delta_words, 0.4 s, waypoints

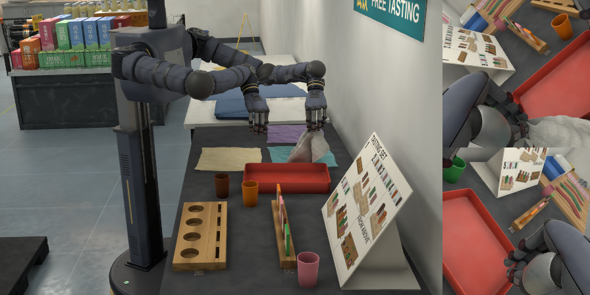R 122 603 1796, 1 100 -9, 33 -9 -94, 0, tips 13 39 123, 23 51 126, 4 51 125, -12 51 122, -28 53 109. L 300 605 1809, 0 100 -8, 19 8 98, 0, tips 15 -34 124, 21 -48 125, 4 -48 125, -13 -47 122, -28 -49 109. Base. Camera 785, -1 35 94, 100 4 0

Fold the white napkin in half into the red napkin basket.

R left 1 up 1 away 2 tipaway 0t504525489i497485494m501493497r500500499l500500500 L left 1 up 1 away 1 tipaway 0t502485495i498509496m500504498r500500500l500500500 B539497416
